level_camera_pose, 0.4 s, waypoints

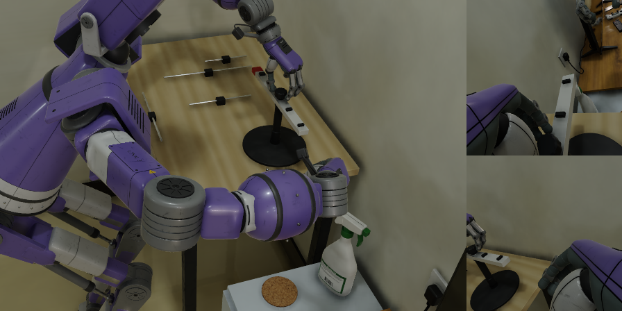R 201 804 899, -42 67 61, 83 0 56, 39, tips 15 20 125, 21 74 126, 4 74 125, -12 75 122. L 165 809 1224, 0 100 0, -83 0 56, 35, tips 15 -22 125, 24 -72 126, 6 -71 125, -10 -40 66. Base. Camera 997, 3 65 76, 100 -5 0
R550701475458567561583500556039t500500500i500500500m500500500r500500500 L541702556500600500417500556035t500500500i500500500m500500500r500500500 B500500500

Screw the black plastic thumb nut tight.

R550701475458567561583500556040i499500500 L541702556499600500401499488035
